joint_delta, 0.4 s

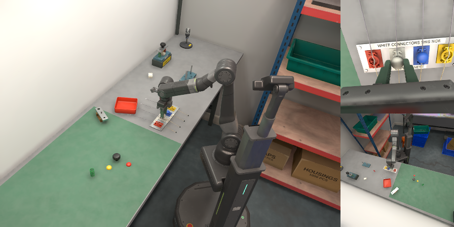R joints -64 23 92 0 65 13, 309 356 50, 0 0 -100, 77 -63 0, 27. Torso joints 397. Base. Camera -987 702 1228, 72 -22 -66, -22 -97 8

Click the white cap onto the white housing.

R502500499500501498474 B500500500
